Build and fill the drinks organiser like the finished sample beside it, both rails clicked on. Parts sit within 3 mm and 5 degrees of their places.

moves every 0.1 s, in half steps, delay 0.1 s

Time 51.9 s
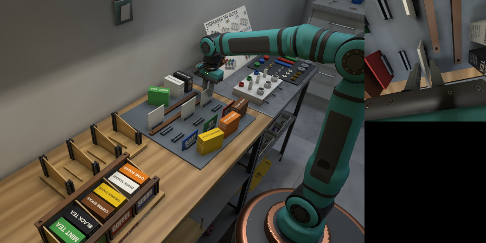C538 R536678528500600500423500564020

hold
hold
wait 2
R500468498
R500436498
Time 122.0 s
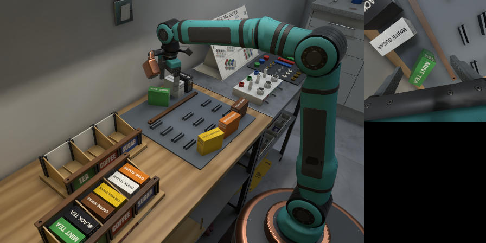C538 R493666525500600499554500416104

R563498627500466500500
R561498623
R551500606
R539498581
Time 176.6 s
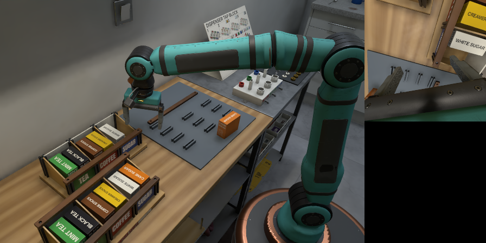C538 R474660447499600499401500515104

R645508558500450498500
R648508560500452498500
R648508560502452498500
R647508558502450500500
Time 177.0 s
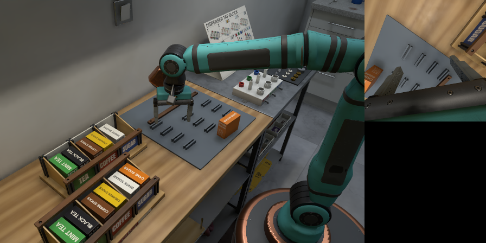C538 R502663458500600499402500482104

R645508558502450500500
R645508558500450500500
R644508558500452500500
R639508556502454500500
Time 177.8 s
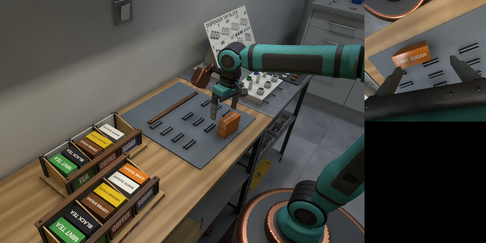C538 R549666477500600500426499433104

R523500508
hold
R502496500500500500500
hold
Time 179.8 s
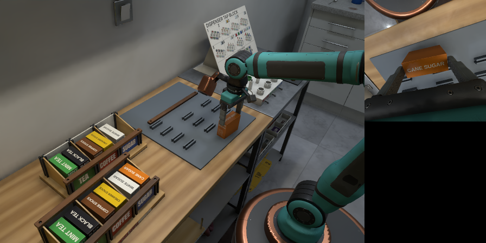C538 R555674479500600500430500428095

R502498500500500500497
hold
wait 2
R500498498
R500500496
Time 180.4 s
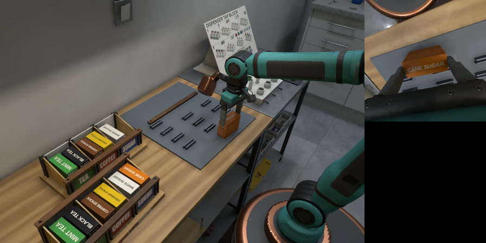C538 R555674479500600500430500428091

hold
hold
hold
R488476495
R467452491
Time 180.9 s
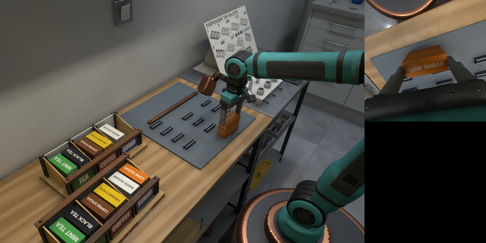C538 R555674479501600500430500428091

R428438484
R389440475500502500500
R361452470500510500500
R347460467500522500500
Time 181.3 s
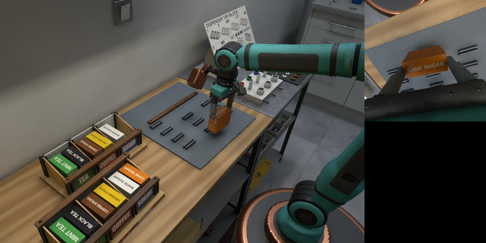C538 R541665476501600500430500429091

R342464465500546502500
R340466464500566502500
R342466463500580502500
R342466463500584502500
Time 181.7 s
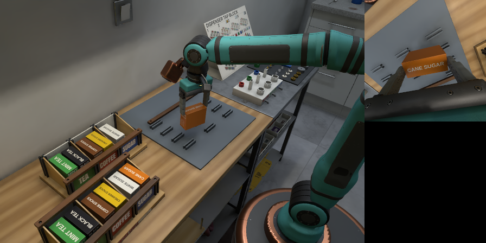C538 R514659471501600500413501451091

R342468465500586502500
R342468465500586502500
R342468465498586502500
R344466465498586500500
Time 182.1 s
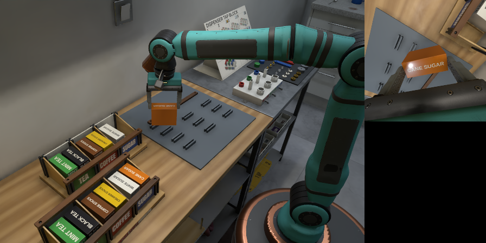C538 R491654466500600501400500493091

R349468467498584500500
R357470468500578500500
R381474474500564502500
R410480480500548502500
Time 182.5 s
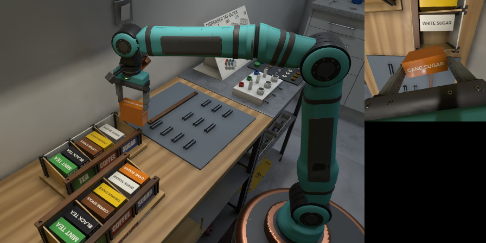C538 R464649460501600500409501542091

R449486488
R478492496498512500500
hold
hold
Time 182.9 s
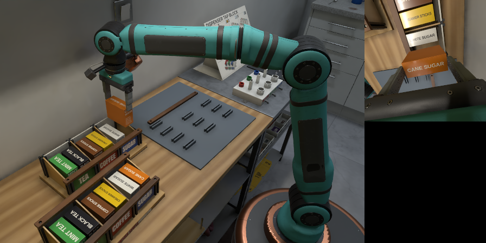C538 R452647458500600500420501560091

R502498500
hold
R502506500
R502522500500500502500
R502544500
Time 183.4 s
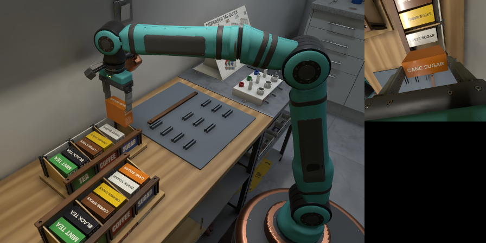C538 R452647458500600499420501560091

R504564500
R504576500
R504582500
R504576502
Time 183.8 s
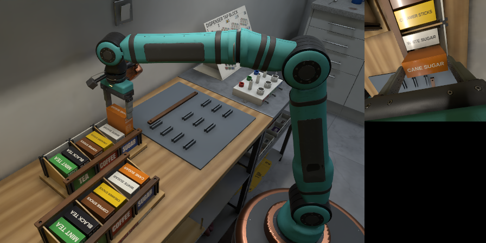C538 R452655458500600499420500560091

R502566502
R502548502
R502530500
R504516500
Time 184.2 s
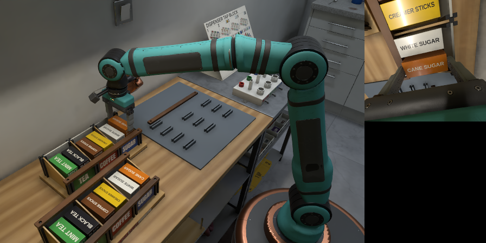C538 R452670458500600499420500560091

hold
hold
R502498500
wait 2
R502498500500500500503
hold
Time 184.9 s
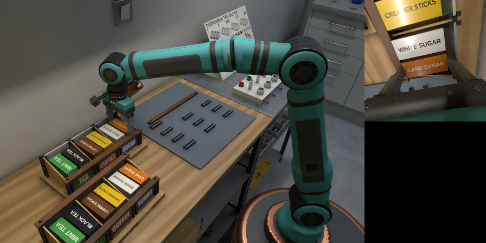C538 R452672458500600499420500560091

hold
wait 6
R504496502
hold
hold
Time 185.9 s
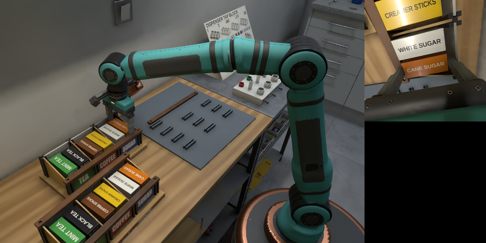C538 R452672458500600499420500560094

hold
R502472500
R502442500
R502404500
R504378502
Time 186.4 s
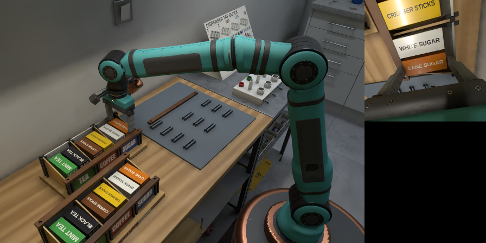C538 R452668458500600499420500560094

R511366511
R522372524500500500460
R545420554500502500460
R567478583500502500460
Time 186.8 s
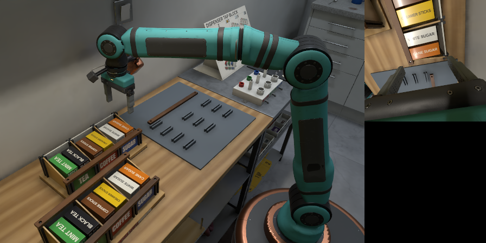C538 R453648459500600499420500560094

R581530601500504500463
R583556605
R583570603502504500500
R583572601
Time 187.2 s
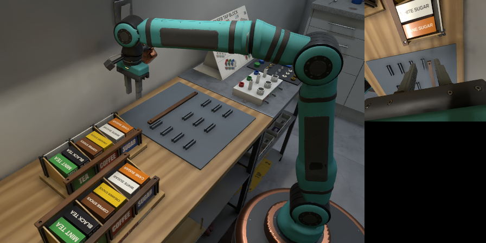C538 R465648474500600499421500562036

R581572595502504500500
R574566590
R561554573502502498500
R547540556502502498500
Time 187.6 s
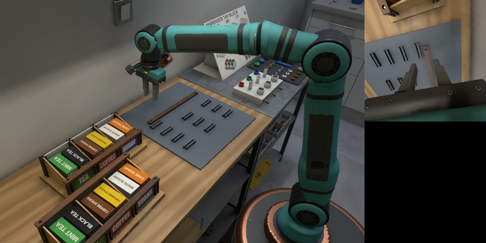C538 R478661491499600499422500563036

R529522532
hold
hold
hold
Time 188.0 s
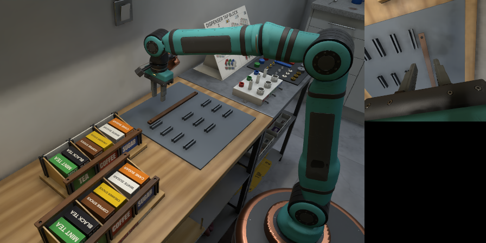C538 R484666498500600500423500564036

R502498500
hold
R511506511
R527518530
R547538556
R567554581
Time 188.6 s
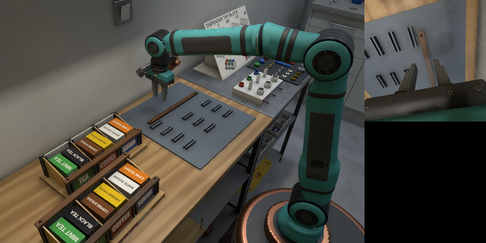C538 R485668500501600500423500564036

R576568590
R571574582
R553576560
R531572533
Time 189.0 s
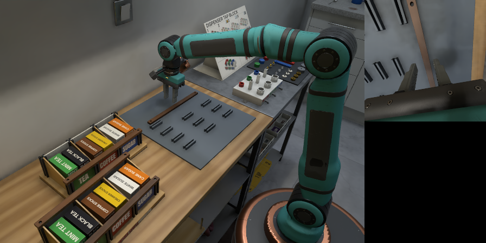C538 R495677512500600500423500564036

R513560513
R504540502
R502520500500500500464
hold
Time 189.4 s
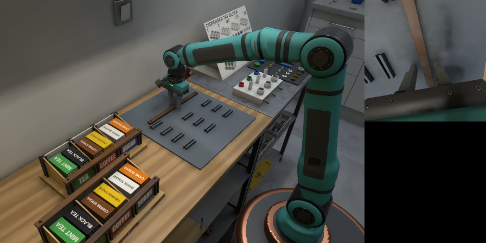C538 R500690518500600500423500564036

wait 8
R500498498
hold
hold
R500472498
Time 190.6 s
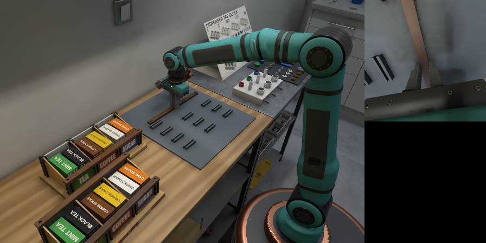C538 R500691518500600500423500564017

R500442498
R497404494
R489382485
R464386459
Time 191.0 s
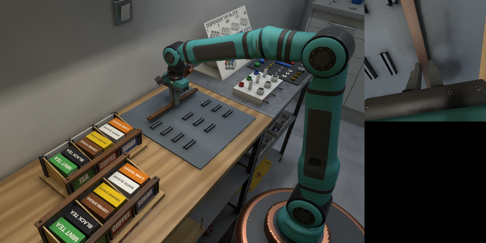C538 R500683518500600500423500564017

R440404431
R418436407500498500500
R407462394
R400480388
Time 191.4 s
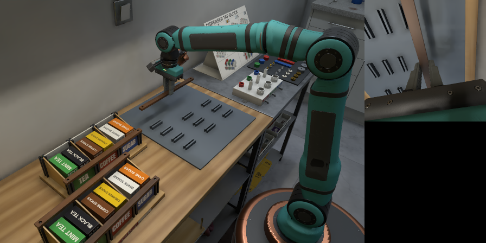C538 R491667508501600500423500564017

R398488384
R398490384498498502500
R398490384
R398490386498496502500
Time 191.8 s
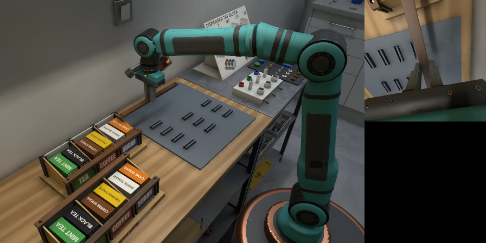C538 R474664489501600501422500563017

R398492386
R398492386
R400490386500498500500
R400490386
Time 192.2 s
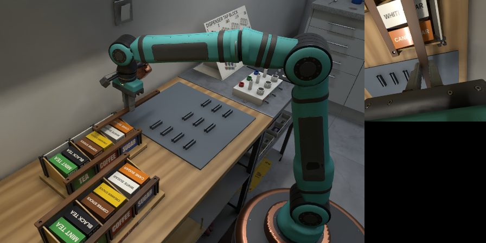C538 R456663470500600500421500562017

R400490386
R402490392498498502500
R411490399
R429492418498498502500
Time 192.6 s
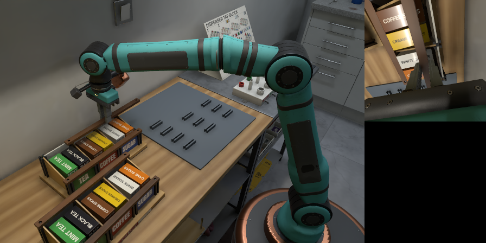C538 R440661453501600501421500561017

R446494436
R469494463
hold
hold
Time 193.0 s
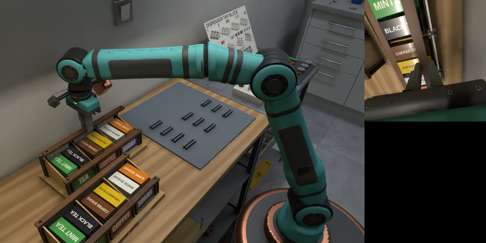C538 R428660439500600500420500560017

hold
R487506511
R474514522
R468518525
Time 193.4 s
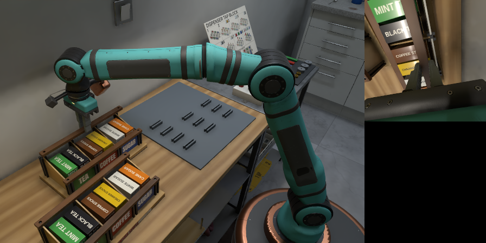C538 R426661439500600500420500560017

R476514520
R487510511
R497508506
R500506504
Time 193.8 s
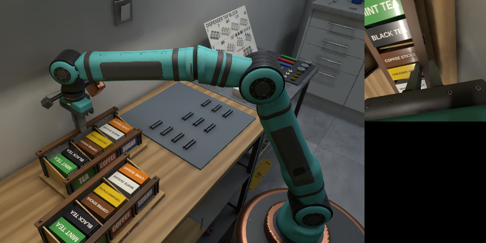C538 R421664442500600500420500560017

R502506502
R502508502
R502510500
hold
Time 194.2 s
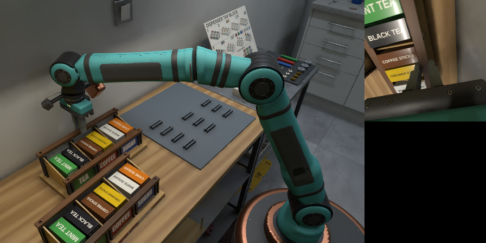C538 R421666442500600500420500560017

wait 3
R502504500
R502512500
R502518500
R502524500
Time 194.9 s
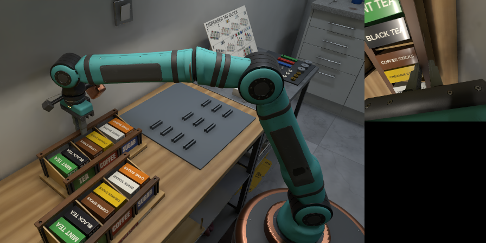C538 R421667442500600500420500560017

R502526500
hold
hold
R502512500
R502502500
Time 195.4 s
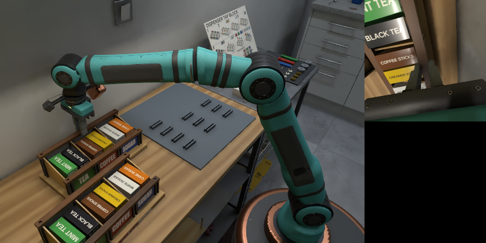C538 R421667442499600500420499560017

R502496500
R502492500
hold
hold
hold
R504496500
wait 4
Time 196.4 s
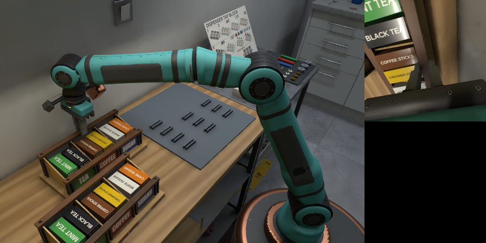C538 R421667442500600500420500560017

hold
hold
hold
R502496500500500500510
R502496500500500500507
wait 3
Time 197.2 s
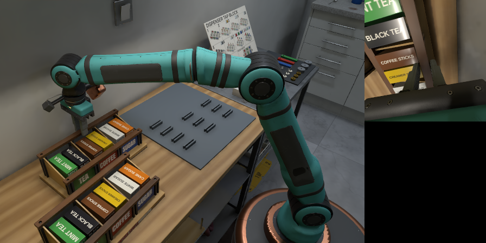C538 R421667442500600500420500560024

hold
hold
hold
R504496502
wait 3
R502490500
R502464500
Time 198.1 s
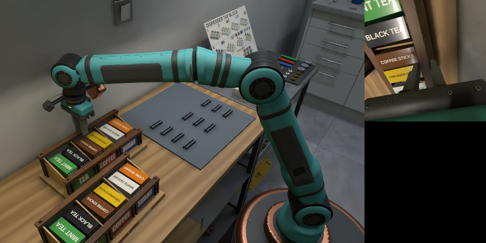C538 R422667443500600500420500560024

R506432495500500500526
R519398486
R536376475
R553370461
